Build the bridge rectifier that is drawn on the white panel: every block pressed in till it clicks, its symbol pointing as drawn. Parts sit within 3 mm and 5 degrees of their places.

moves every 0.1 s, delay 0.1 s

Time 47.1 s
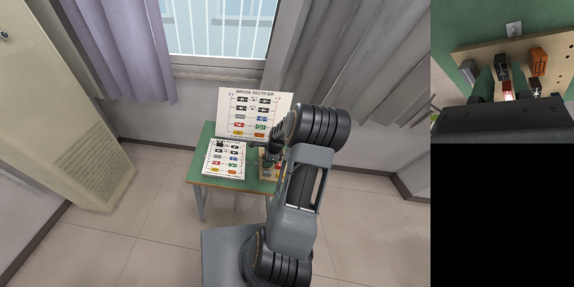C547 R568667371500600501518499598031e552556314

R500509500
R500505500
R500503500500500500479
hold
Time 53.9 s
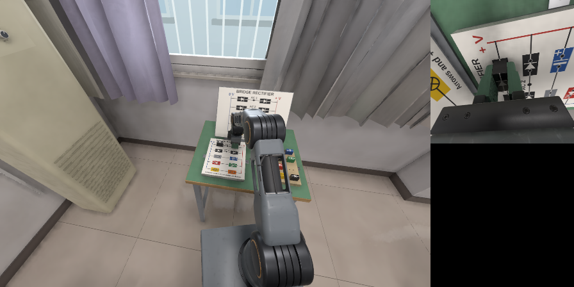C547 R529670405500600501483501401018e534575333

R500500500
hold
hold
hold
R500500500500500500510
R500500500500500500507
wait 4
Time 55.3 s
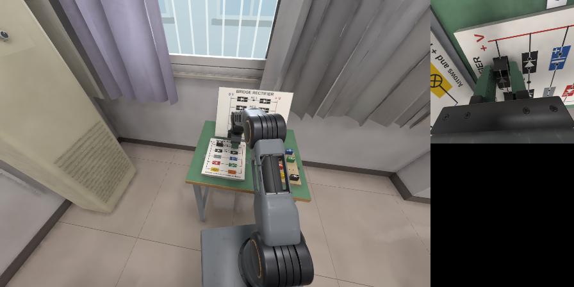C547 R530666405500600501483501401030e535574332

R512477495
R526480490
R538486485
R544493482
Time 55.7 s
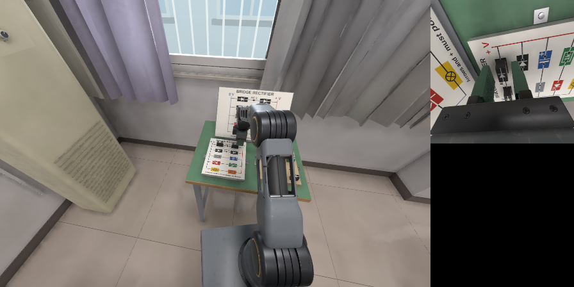C547 R540658401500600501483501402030e539567327

R546498481
R547499481
R547499481
R547500481500501500500
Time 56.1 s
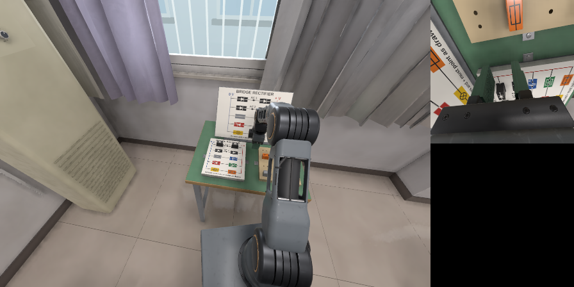C547 R560658393500600501483501401030e548562322

R546501482
R545501482
R541503484
R533507486
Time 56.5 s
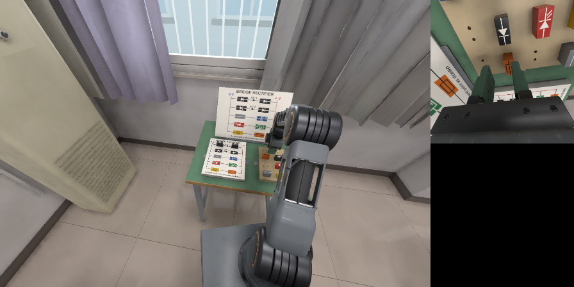C547 R579658385500600501482501402030e557561318

R524510490
R514510494
R507508498
R503505499
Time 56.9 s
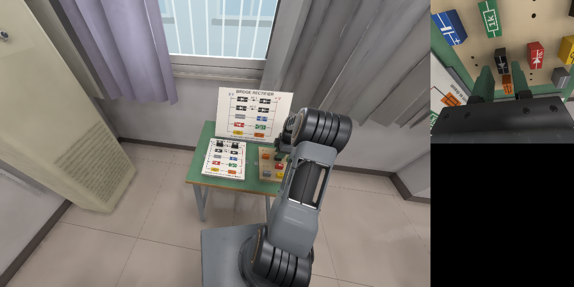C547 R587662382500600501482501402030e561562318

R501501500
hold
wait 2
R499504501
R499509501
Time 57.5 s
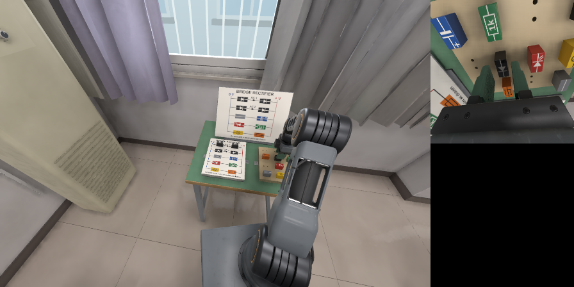C547 R587663382500600501482501402030e561563319

R500514500
R500515500
R500512500
R500508500
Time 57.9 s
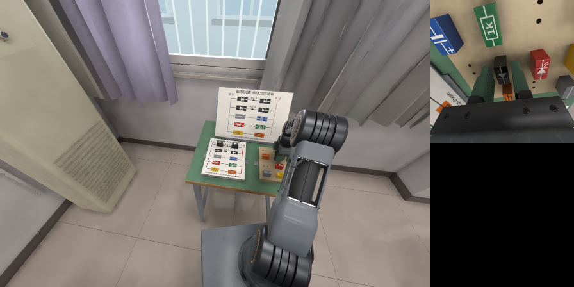C547 R587669382500600501482501402030e562566321

R500505500
R500503500500500500479
hold
hold
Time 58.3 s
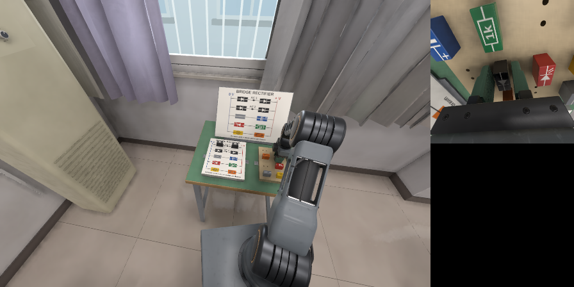C547 R587671382500600501482501402030e562566322

hold
hold
hold
R500499500
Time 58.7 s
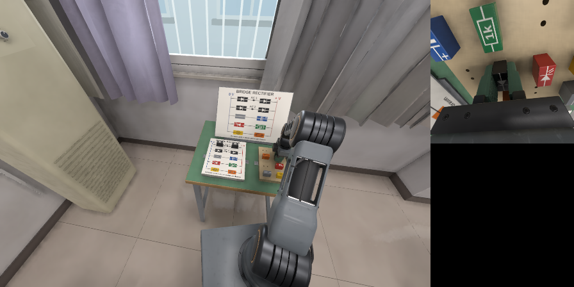C547 R587671382500600501482501402019e562566322

R500494500
R500488500
R498479500
R495473501500498500500
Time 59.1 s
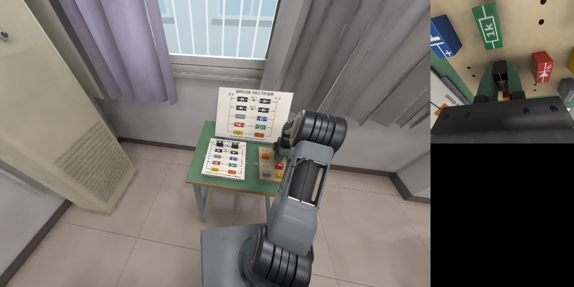C547 R587667382500600501482501402018e561564320

R486472503500494500500
R477476505500488500500
R470483506500480500500
R466490507500472500500
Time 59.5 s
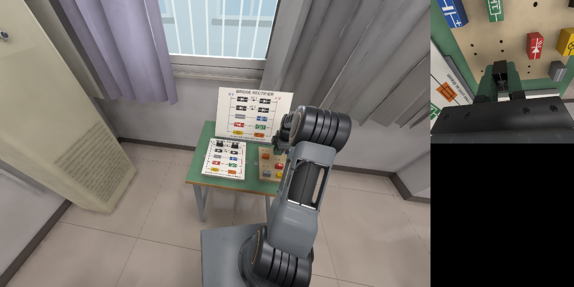C547 R579656384500600501495501400018e555559316

R465496507500463501500
R464499507500456501500
R464500507500454500500
R463500507501452500500
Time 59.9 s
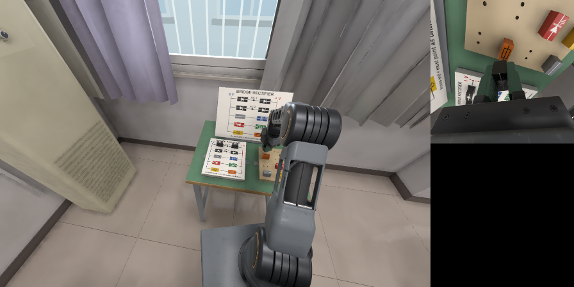C547 R564654387500600501550501414018e549558317

R464500507501451500500
R465500507500452500500
R465500507500452500500
R464500507500451500500
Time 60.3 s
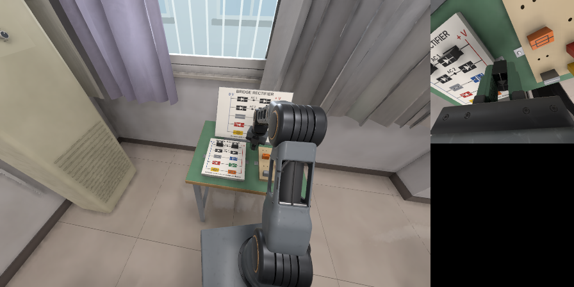C547 R548654390500600502595501469018e542558318

R464500507500451500500
R464500507500452500500
R465500507500452500500
R465500507500451500500
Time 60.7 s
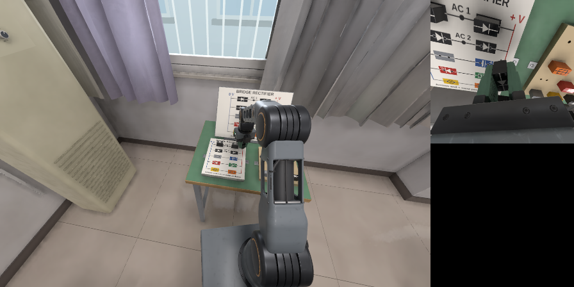C547 R532654393500600501592500540018e535560320

R464500507500453500500
R464501508500456500500
R465506507500462500500
R467510507500469500500
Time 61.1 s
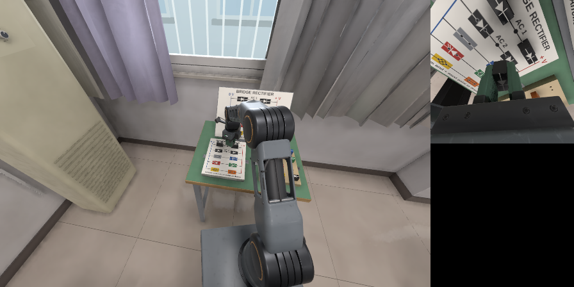C547 R517655396500600501546499589018e529564323

R472517505501478500500
R479521504501487500500
R488519503500494500500
R496514501
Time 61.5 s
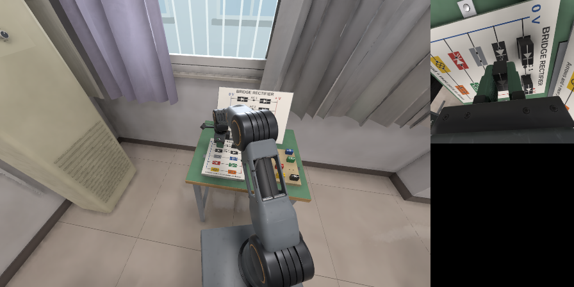C547 R506662398500600501518499598018e523570327

R499508500
hold
hold
hold
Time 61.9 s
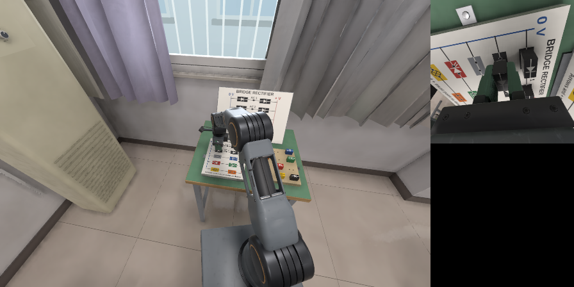C547 R505665398500600501518499598018e523571328

hold
R501500499
R501501499500500501500
R500503499
R500505500
R500506500
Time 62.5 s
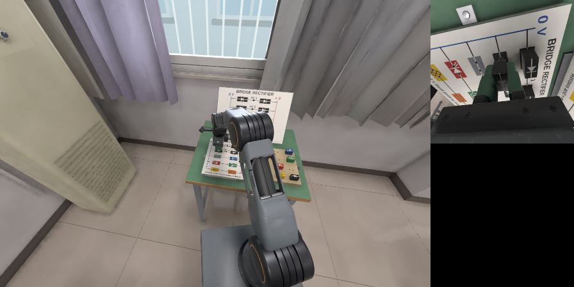C547 R505666398499600501518499598018e523571328

R500506500
R500505500
R500505500
R500505500
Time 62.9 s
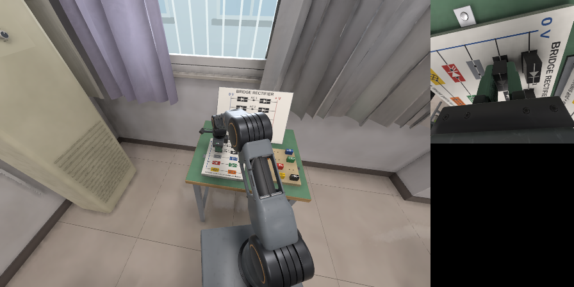C547 R505669398499600501518499598018e523572329

R500506500
R500506500
R500507500
R500509500
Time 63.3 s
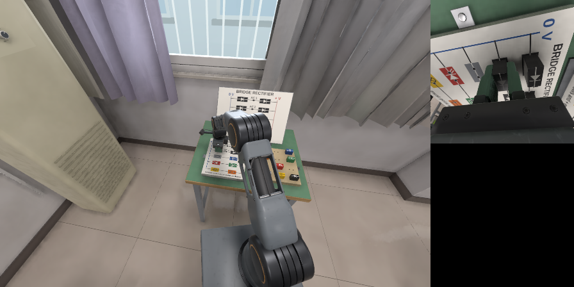C547 R505670398499600501518499598018e523573330

R500512500
R500514500
R500500501
hold
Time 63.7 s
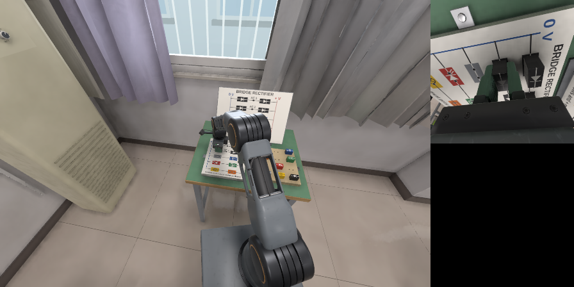C547 R505670399500600501518499598018e523573330

hold
hold
hold
hold
R500499500
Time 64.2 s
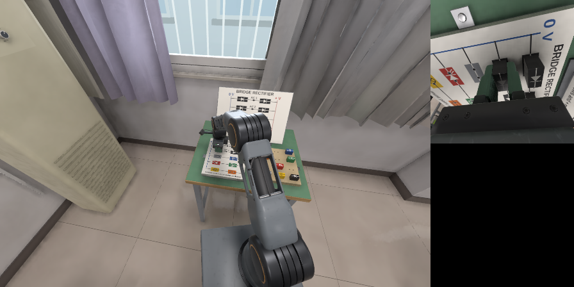C547 R505670398500600501518499598018e523573329

R500498500
hold
hold
R500500500
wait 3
R500500500500500500510
R500500500500500500507
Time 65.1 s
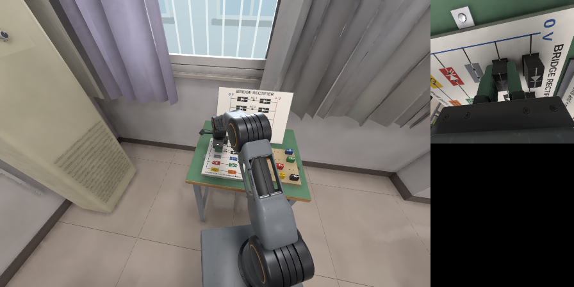C547 R505670398500600501518499598018e523573329

hold
hold
R500497500
R501491500
